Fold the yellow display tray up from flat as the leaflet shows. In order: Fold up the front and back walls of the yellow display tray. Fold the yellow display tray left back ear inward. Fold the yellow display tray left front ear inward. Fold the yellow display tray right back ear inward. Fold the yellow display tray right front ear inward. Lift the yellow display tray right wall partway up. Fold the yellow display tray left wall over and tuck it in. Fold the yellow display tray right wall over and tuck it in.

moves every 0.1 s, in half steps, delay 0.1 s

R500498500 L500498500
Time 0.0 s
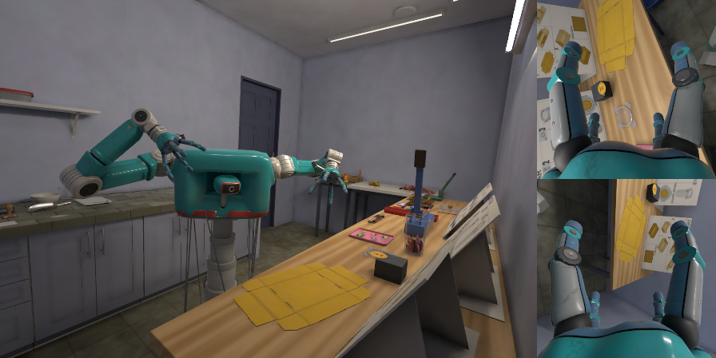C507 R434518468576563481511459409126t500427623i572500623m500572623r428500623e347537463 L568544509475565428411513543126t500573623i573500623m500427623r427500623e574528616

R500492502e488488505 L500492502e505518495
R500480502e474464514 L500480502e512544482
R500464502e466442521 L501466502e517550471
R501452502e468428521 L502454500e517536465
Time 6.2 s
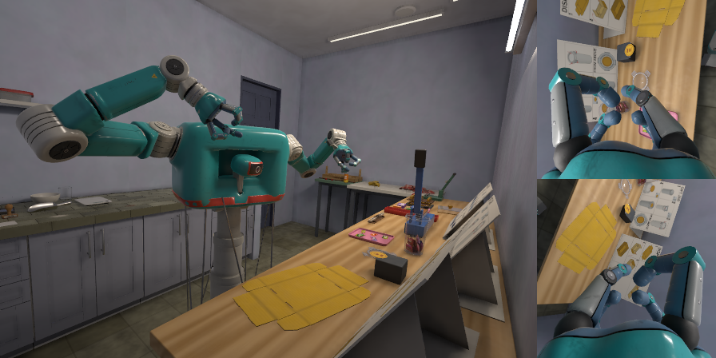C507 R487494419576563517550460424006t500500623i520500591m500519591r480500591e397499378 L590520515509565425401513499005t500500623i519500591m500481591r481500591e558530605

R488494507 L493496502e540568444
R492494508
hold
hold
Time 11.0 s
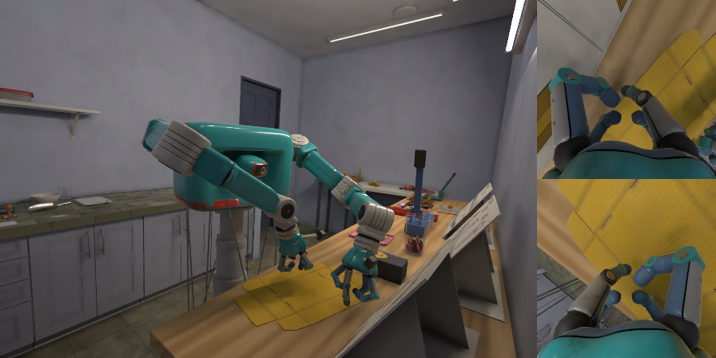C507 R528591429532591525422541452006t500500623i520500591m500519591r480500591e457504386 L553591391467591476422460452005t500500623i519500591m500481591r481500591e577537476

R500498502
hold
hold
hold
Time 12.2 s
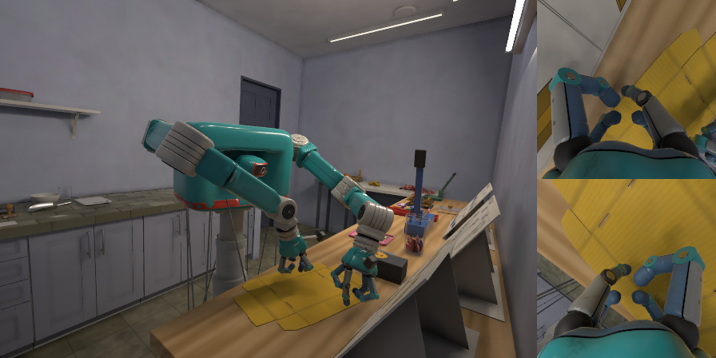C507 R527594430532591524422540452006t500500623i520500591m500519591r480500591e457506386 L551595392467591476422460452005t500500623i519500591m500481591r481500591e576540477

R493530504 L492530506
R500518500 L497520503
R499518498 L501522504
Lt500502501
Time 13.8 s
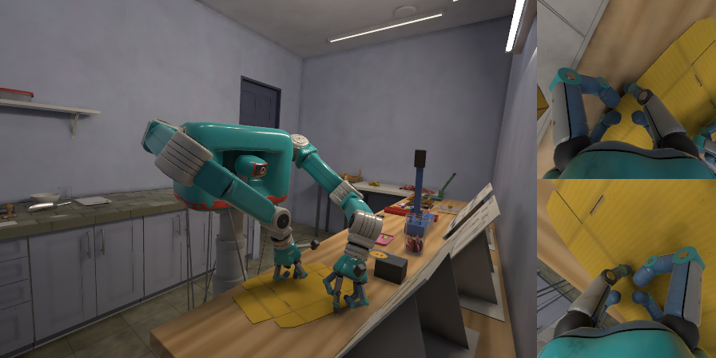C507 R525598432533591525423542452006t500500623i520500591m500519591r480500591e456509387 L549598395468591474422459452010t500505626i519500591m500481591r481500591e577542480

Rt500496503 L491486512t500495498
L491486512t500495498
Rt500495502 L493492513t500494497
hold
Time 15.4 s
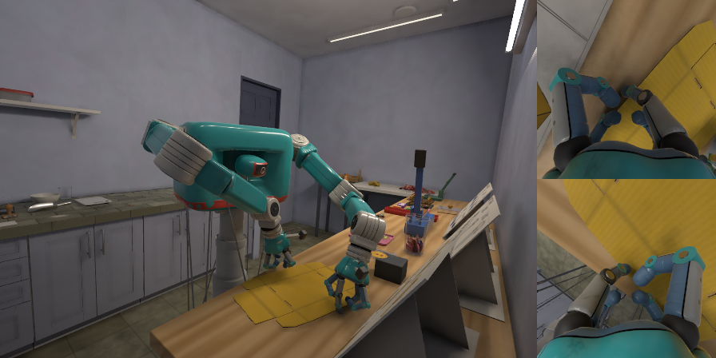C507 R515596446533591524422541452006t500500623i520500591m500519591r480500591e456511387 L550599393467591476422460452005t500500623i519500591m500481591r481500591e576541478

R494516509
R503510497 L499500506
R507502489 L496500507e498512508
R507502487 L496500509
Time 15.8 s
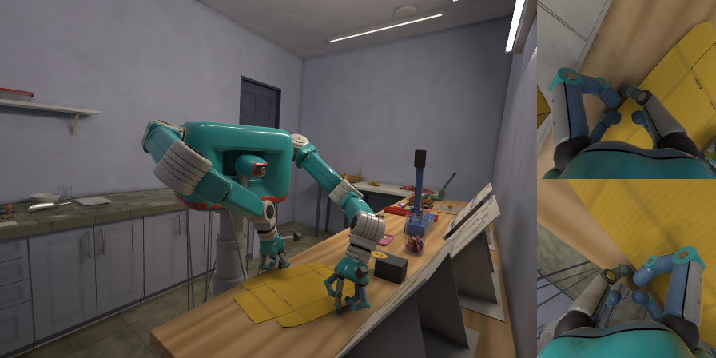C507 R515598447533591525422541452005t500501623i520500591m500519591r480500591e455513387 L549599394467591476422460452005t500500623i519500591m500481591r481500591e576542479

R504502491 L494500507
R502498492 L497496505
R501496494t500499501 L497494503
R503490495 L497490503
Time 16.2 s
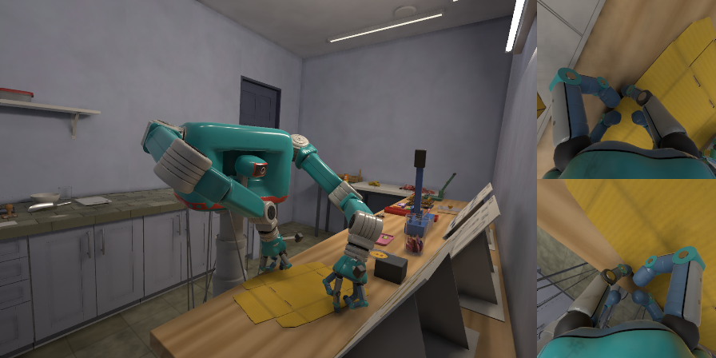C507 R516598446533591525422541452006t500500623i520500591m500519591r480500591e456513387 L549598395468591475422460452006t500500623i519500591m500481591r481500591e576543479

R503484495 L497484503
R503482495 L495482505
R504484493e504480499 L494482507
R504488493e502484499
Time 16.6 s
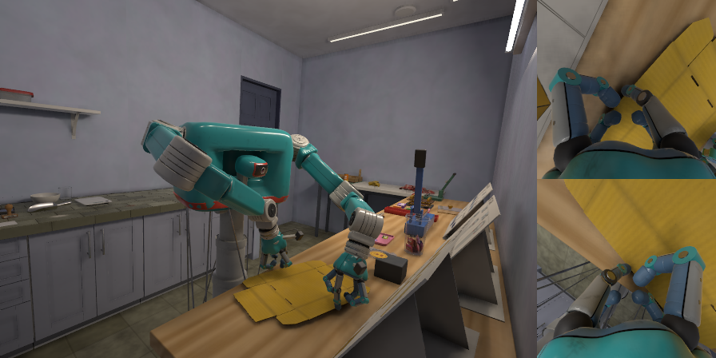C507 R516596446533591525422541452007t500499624i520500591m500519591r480500591e456510387 L549596395468591475422460452006t500500623i519500591m500481591r481500591e577542480

Rt500501499
L495498505
hold
hold
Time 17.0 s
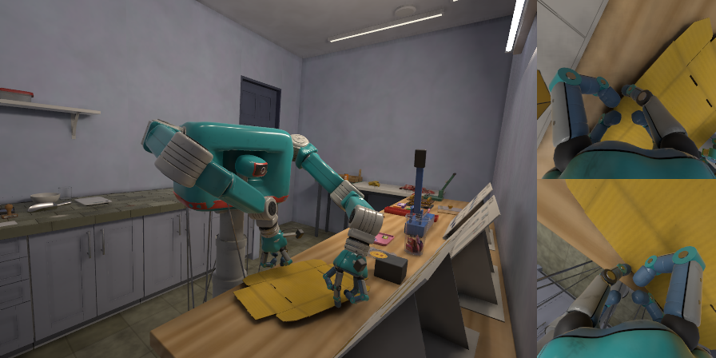C507 R516595446532591525422541452006t500500623i520500591m500519591r480500591e456509387 L549595395468591475422460452006t500500623i519500591m500481591r481500591e578542480

hold
R504492493495500505500t500501499 L492494506505500497500
R504486491491500510500 L489488510506500491500
R507480489492500508500 L487482513507500489500
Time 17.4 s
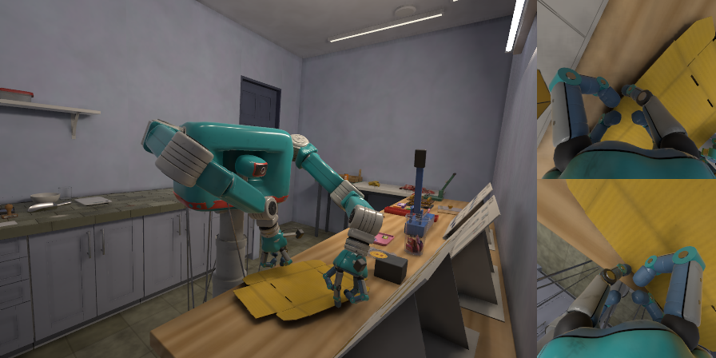C507 R516594446528593523421537451006t500500623i520500591m500519591r480500591e459507388 L549594395471593477421463451006t500501624i519500591m500481591r481500591e578541479

R510478486492502506500 L488480518506500493500t500499499
R513474479 L484476523505502497500
R517472471 L481478526
R521476466491502494500 L480484530511502505500
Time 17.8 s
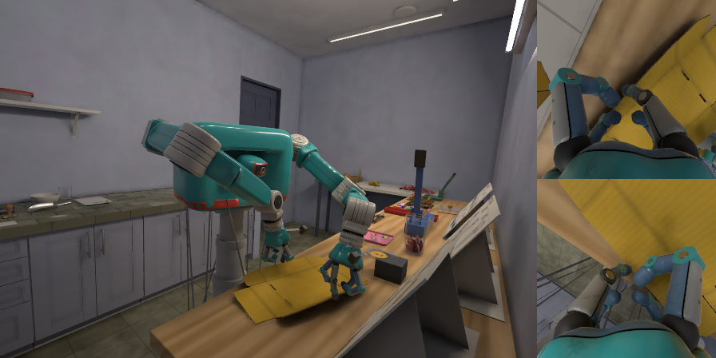C507 R517591444525594521420533450006t500500623i520500591m500519591r480500591e460502388 L547589398474594479420467450006t500500623i519500591m500481591r481500591e580539480

R521482466486504490500 L480490532516504510500t500499500
R519490465483504486500 L479496534517504514500
R519496463481504483500t500500501 L479504536518504519500
R520504462484504482500 L479506536516504520500
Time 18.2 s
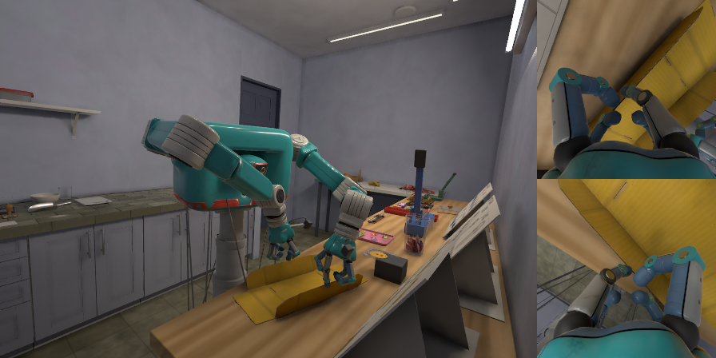C507 R521587437534593512422535448005t500501622i520500591m500519591r480500591e459501387 L543587405466594489422466448005t500499623i519500591m500481591r481500591e580540480

R519508465486504480500e485520492 L479508534513504522500t500501500
R515514471486504480500t500499501e487530495 L483514529514504520500t500501501
R511518480486504482500e486540497 L488520518512504517500t500501501
R505526489487504485500e491546502 L494526509511504513500
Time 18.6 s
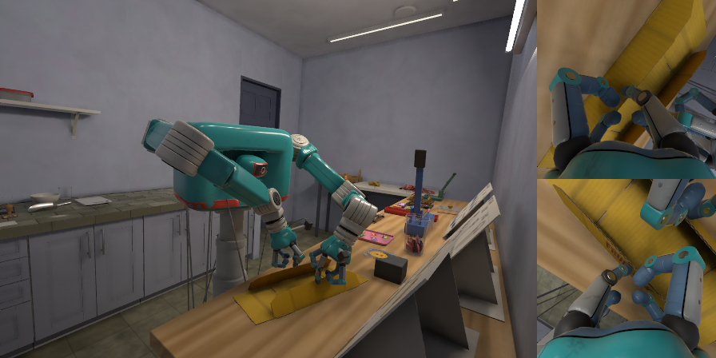C507 R526591430548588500426540446005t500500623i520500591m500519591r480500591e456507386 L538591411451587501426459446004t500499623i519500591m500481591r481500591e579543482

R500528498488504489500t500499500 L500526502510502509500t500502501
R500524502 L500522502
R498518500 L499522504502500500500
R499516498 L499522504t500503501
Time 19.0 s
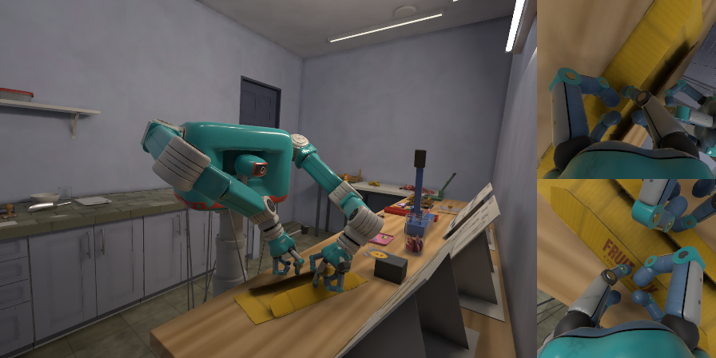C507 R526594430553584494428542445005t500500623i520500591m500519591r480500591e455512387 L538593411447585505428458446004t500499622i519500591m500481591r481500591e577543480

Lt500503502
R499514496
R499514496 L499518504
Lt500503502
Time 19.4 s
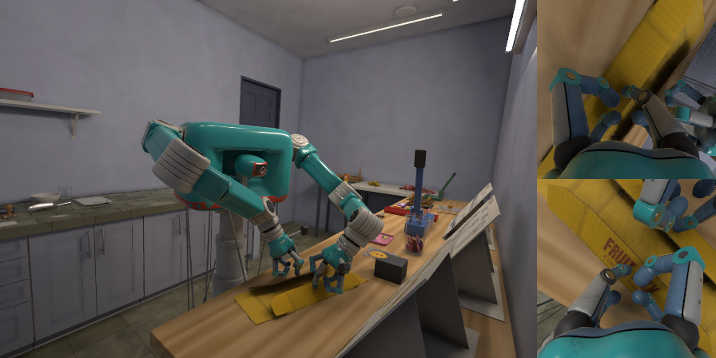C507 R526594430554584494428542445006t500500623i520500591m500519591r480500591e455513387 L538594411447584505428457445005t500499622i519500591m500481591r481500591e576543480

R499514496t500499501
Lt500503502
L499516504
hold
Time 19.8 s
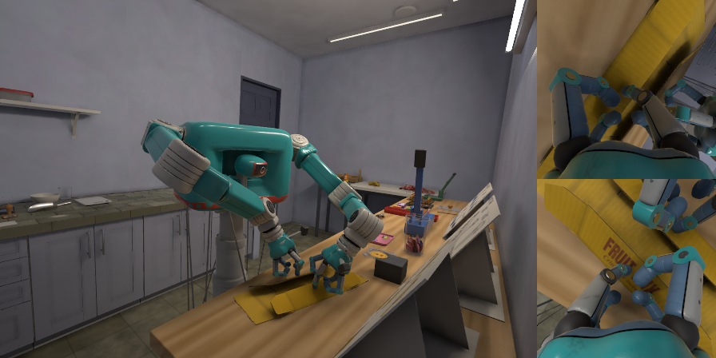C507 R526594430554584494428542445006t500500623i520500591m500519591r480500591e455513387 L538594411447585505428458445005t500500623i519500591m500481591r481500591e576543480

L499516504t500503502
R499514498t500498502
Lt500503503
hold
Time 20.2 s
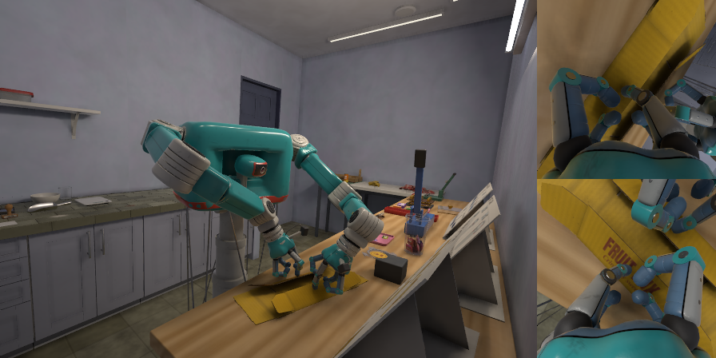C507 R526594430554584494428542445005t500501623i520500591m500519591r480500591e455513387 L538594411447584505428457445005t500500623i519500591m500481591r481500591e576543480

R499514498 Lt500504503
hold
L498518501t500503501
hold
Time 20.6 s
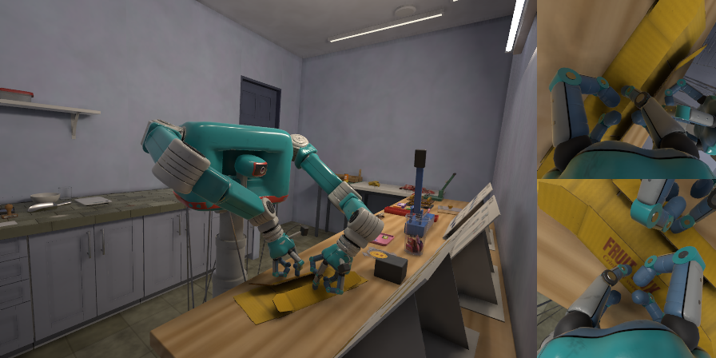C507 R526595430554584494428542445005t500501623i520500591m500519591r480500591e455513387 L538594412447585505428458445005t500499624i519500591m500481591r481500591e576543480

Lt500505502
R499514498 L499516504
Rt500497501 L499514504
L499510504
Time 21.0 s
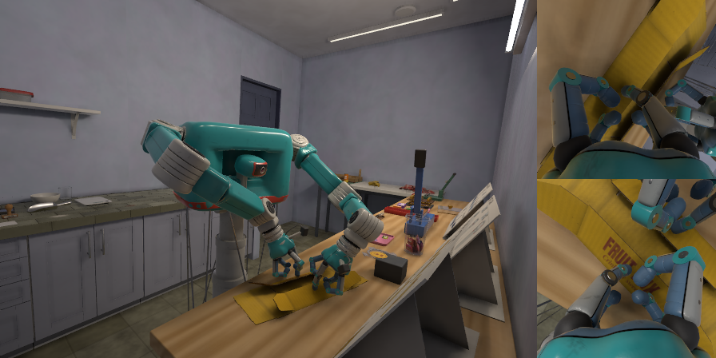C507 R526595430554584494428542445006t500500623i520500591m500519591r480500591e455513387 L538594411447585505428458445006t500500623i519500591m500481591r481500591e576544480

R499510498 L497504503499500496500
R499500498505498505500 L497490505496498493500
R499486498506498508500 L497476503492498492500
R500472500508498510500t500499501 L504468493489498487500t500502501
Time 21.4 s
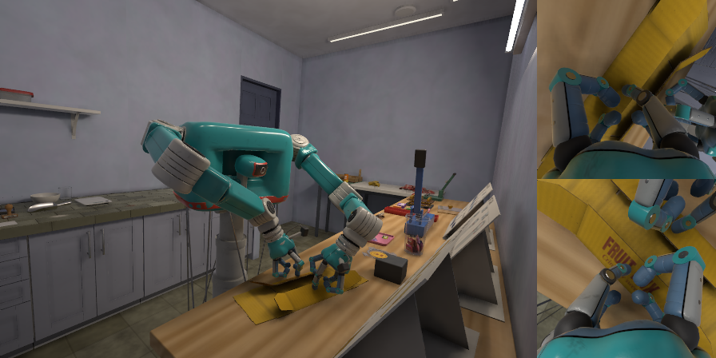C507 R526594429552585497427542446007t500499624i520500591m500519591r480500591e455511386 L538593412449586503427459446008t500502625i519500591m500481591r481500591e578544482

R498466508509498513500 L511468480486496480500
R488470524514496518500t500501500 L518476467483496475500
R478476540517496523500e522454510 L526484461483494477500t500499499e499486487
R478484542519498523500t500502499e524460512 L533488473487488485500t500498499
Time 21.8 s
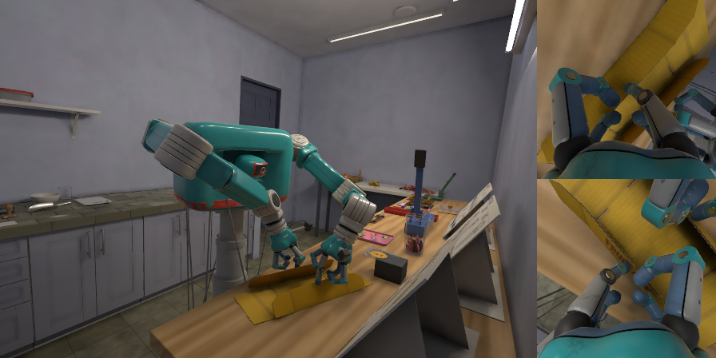C507 R524589432542591505424538448008t500498624i520500591m500519591r480500591e458501387 L542588406463592492422464448009t500504625i519500591m500481591r481500591e580540480

R479488534520500521500e513478507 L539490491491480496500t500497498
R485476513522510511500e489484493 L554492513493472504500
R491462494522522503500e466488479 L565494530496468509500
R494470484520528501500e462500478 L565498536499468514500
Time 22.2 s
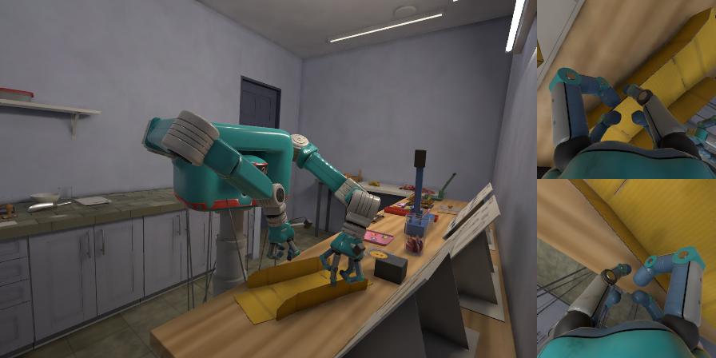C507 R520585437531593517417536457006t500500624i520500591m500519591r480500591e456497386 L552587405467592480432462438006t500501623i519500591m500481591r481500591e586542488

R496486481518528500500e465508481 L561502535503468515500
R501496478518530500500e469514484 L557510536504468515500
R507496473518532502500 L557510536502468517500
R509498469518530502500 L557516538502468517500
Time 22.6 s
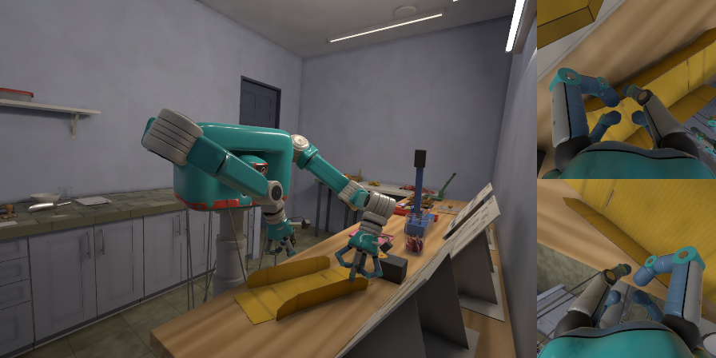C507 R520582432536590523409540486006t500500624i520500591m500519591r480500591e449499382 L567588414462588472457456421006t500500623i519500591m500481591r481500591e591545501

R510498465516530502500 L553518535503470515500
R514498460516530502500 L532512522502482509500
R517498457516530502500
R521496456516530502500
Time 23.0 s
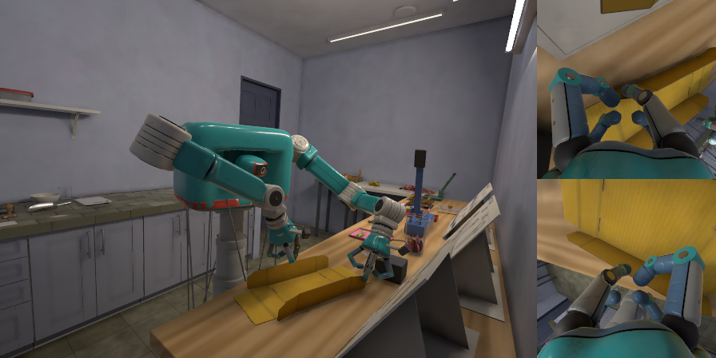C507 R523582425539588526408538509006t500500624i520500591m500519591r480500591e445502380 L574591418460585467472454416006t500500623i519500591m500481591r481500591e593547508

R521498456516530502500
R513498472510518502500 L500498502
R504498491
hold
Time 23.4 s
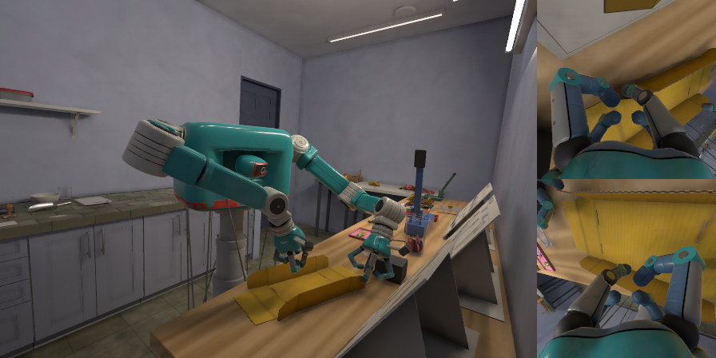C507 R527582417542587527410535527006t500500624i520500591m500519591r480500591e443504380 L574591418460586467471455416006t500500623i519500591m500481591r481500591e593547508

hold
R503536503500502500500
R508570502500504498500e520544513
R506570501500504498500
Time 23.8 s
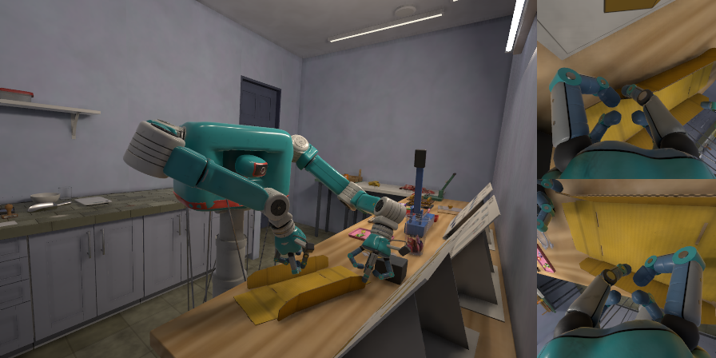C507 R527588418542587527411535528006t500500624i520500591m500519591r480500591e445509381 L574591418460586467471455416006t500500623i519500591m500481591r481500591e593547508

R502552500498504500500 L500498502
R498538500 L495510511500504500500
R494526499 L491520520500506500500
R494516499 L484514533498506500500
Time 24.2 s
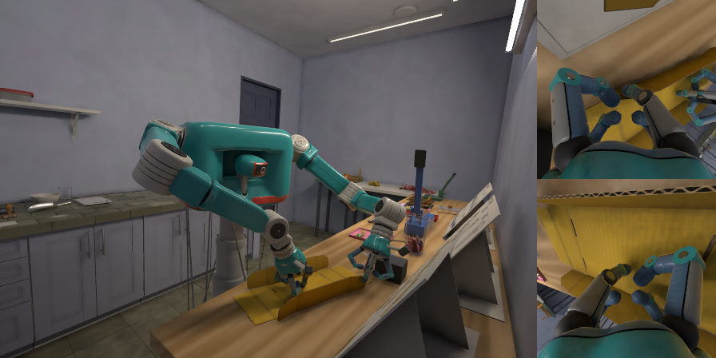C507 R528598417543586525412536530006t500500623i520500591m500519591r480500591e446515383 L574593420459586468470455416006t500500623i519500591m500481591r481500591e593548510

R494514501 L476502541499504498500
L466496539496508491500
L462494530494516484500t500499500
L459488517492520482500
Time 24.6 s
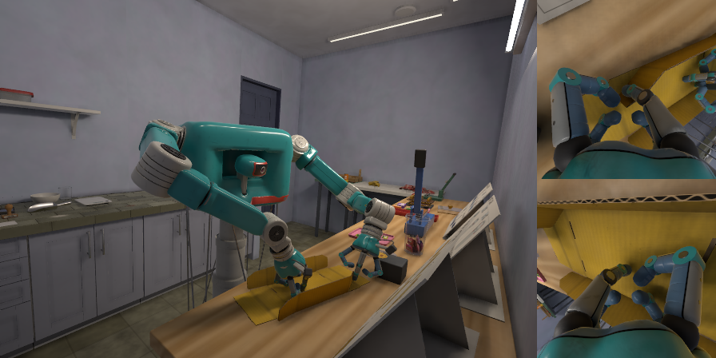C507 R528598417544586525412537530006t500500623i520500591m500519591r480500591e446515383 L568594428462587468463454419006t500501623i519500591m500481591r481500591e594549517

L457484506493524480500
L460484495493526478500
L462486487492526475500
L463488481493524476500
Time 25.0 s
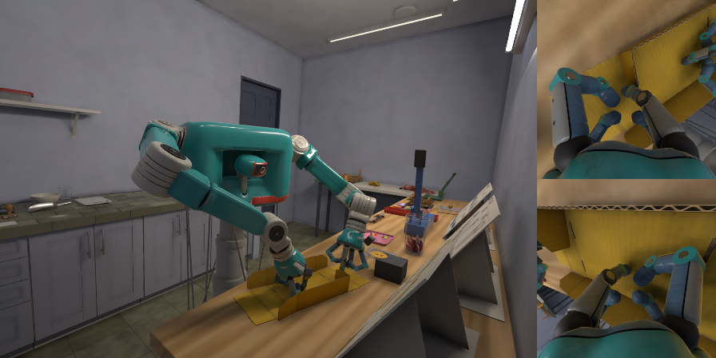C507 R528598417544586525412537530006t500500623i520500591m500519591r480500591e446515383 L560591428470590469442457431005t500499623i519500591m500481591r481500591e594548514

L463490473495524478500
L467492457494522482500e481498444
L474494446497516485500t500501501
L484496455498508491500
